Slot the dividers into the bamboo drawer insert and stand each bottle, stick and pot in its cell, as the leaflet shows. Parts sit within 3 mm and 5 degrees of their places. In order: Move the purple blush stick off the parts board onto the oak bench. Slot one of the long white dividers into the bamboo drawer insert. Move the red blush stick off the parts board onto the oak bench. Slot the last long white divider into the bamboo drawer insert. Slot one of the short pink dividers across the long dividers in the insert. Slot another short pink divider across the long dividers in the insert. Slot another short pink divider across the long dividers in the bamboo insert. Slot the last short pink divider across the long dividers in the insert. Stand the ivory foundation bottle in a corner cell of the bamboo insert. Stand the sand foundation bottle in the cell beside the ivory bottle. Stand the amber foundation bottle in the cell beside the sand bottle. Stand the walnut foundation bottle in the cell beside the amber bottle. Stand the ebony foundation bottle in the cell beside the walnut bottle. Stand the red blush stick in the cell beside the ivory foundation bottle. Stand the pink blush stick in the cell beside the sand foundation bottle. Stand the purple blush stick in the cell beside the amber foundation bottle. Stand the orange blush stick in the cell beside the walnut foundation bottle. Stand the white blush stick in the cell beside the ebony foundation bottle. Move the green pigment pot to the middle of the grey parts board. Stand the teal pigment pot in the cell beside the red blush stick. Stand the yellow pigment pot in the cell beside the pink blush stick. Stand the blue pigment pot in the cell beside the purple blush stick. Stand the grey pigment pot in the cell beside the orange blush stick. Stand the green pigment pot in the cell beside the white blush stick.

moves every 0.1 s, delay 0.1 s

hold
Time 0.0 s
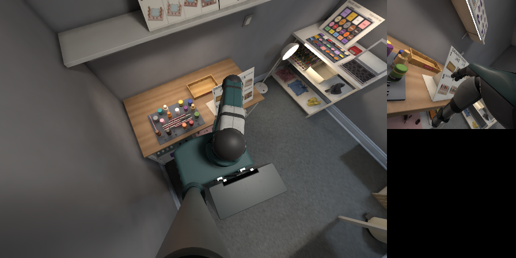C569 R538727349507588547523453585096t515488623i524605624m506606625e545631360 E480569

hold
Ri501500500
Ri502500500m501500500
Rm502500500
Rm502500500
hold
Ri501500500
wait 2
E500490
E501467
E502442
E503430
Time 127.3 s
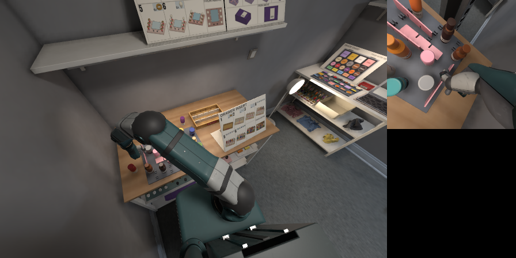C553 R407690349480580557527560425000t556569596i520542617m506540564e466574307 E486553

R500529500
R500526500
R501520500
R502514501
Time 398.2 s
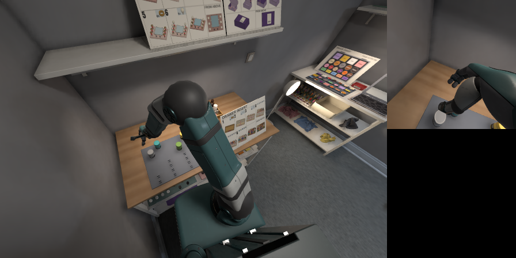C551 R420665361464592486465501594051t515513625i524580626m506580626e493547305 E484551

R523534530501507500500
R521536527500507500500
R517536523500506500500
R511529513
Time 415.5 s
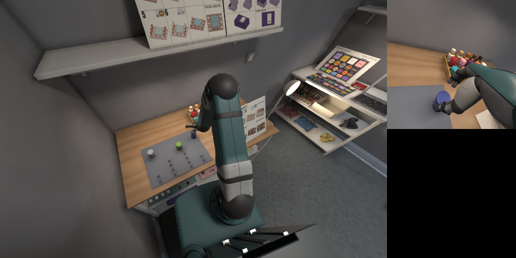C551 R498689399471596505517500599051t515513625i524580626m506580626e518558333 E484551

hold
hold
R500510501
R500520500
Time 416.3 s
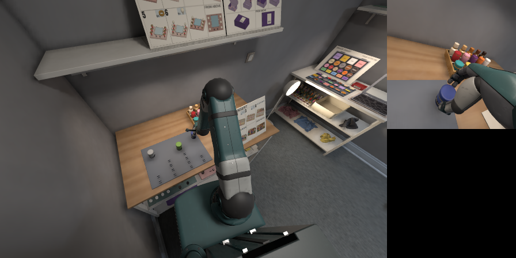C551 R498698399471596505517500599051t515513625i524580626m506580626e517565339 E484551

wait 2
Rt500505500i500494500m500494500
hold
Rt500505500i500494500m500494500
Rt500504500i500493500m500494500
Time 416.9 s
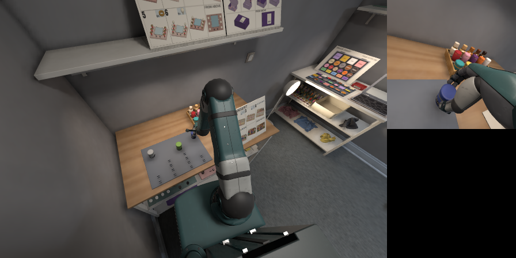C551 R498698399471596505517500599044t515517625i524576626m506576626e517566339 E484551

Rt500504500i500493500m500494500
Rt500500499i500493499m500498499
Rt500505499i499497499m500498499
Rt501511498i499496498m500496498
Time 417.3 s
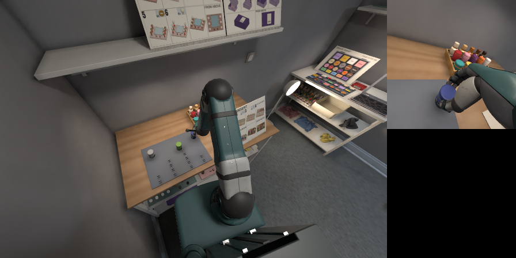C551 R498698399471596505517500599038t515517625i524570626m506571626e517566339 E484551

Rt501517497i499495498m500494498
R500500500t501515498
R500495501i499493499
R501485502
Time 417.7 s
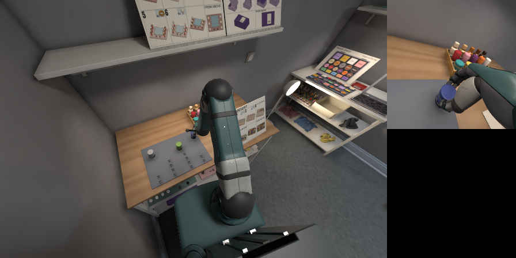C551 R498698399471596505517500599036t515519624i524570625m506571625e517566339 E484551

R506476508500501500500
R512470519500503500500
R518472530500505500500
R523481536500506500500
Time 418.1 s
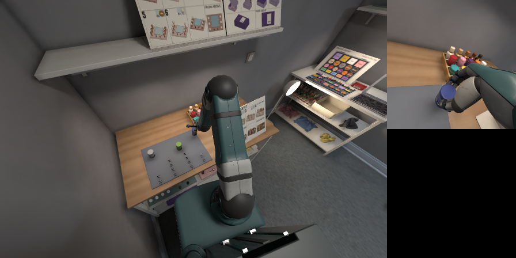C551 R499691402472596505518500598036t515519624i524570626m506571625e520560335 E484551

R526488540500506500500
R527490541500506500500
R527490541500506500500
R528490541501505500500
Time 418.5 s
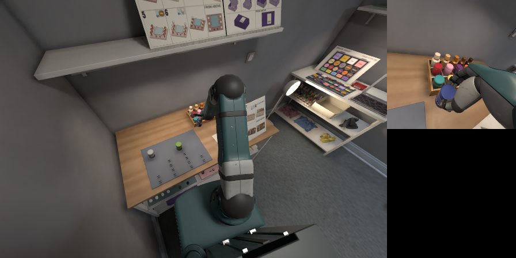C551 R510683420472596508527500596036t515519624i524570626m506571625e525561337 E484551

R528490541501505500500
R527490541500505500500
R525498537500504500500
R522513531501503500500
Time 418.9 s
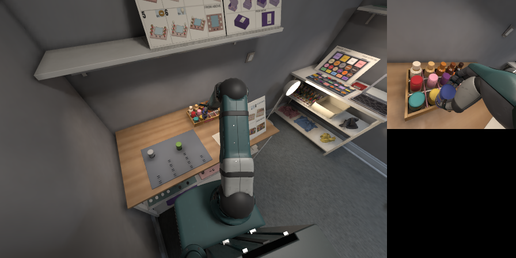C551 R522678438473596509535501594036t515519624i524570626m506571625e530567342 E484551

R515521522501502500500
R507520510
R502514501
R501507499
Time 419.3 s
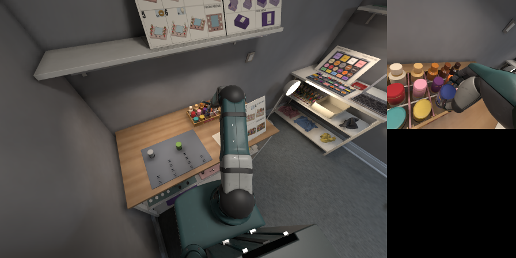C551 R528685448473596510538501593036t515519624i524570626m506571625e533578348 E484551

R501503500
hold
hold
hold
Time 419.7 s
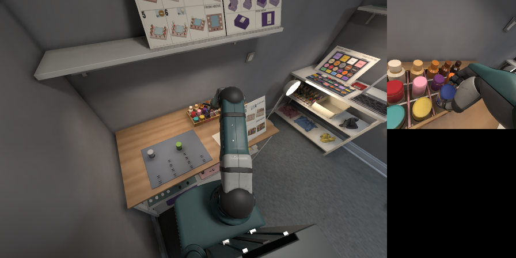C551 R528688448473596511538500592036t515519624i524570626m506571625e533579349 E484551

R500502500498501500500
R500505501497501501500
R500511501497501501500
R501517500
R501520500
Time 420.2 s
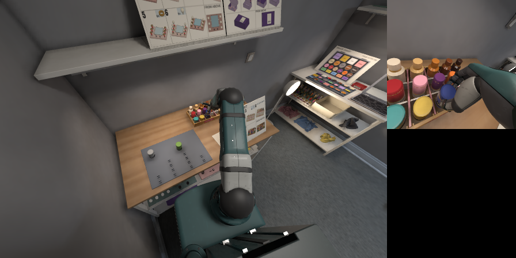C551 R528690448472596508539504592036t515519624i524570626m506571625e533581350 E484551

R500519500
R500513500
R500508500
R500504500
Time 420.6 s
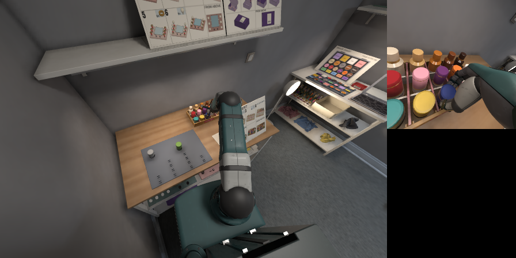C551 R528698448472596508539504592036t515519624i524570626m506571625e533587352 E484551

hold
hold
Rt501511498i499495499m500495499
Rt500504500i500498500m500498500
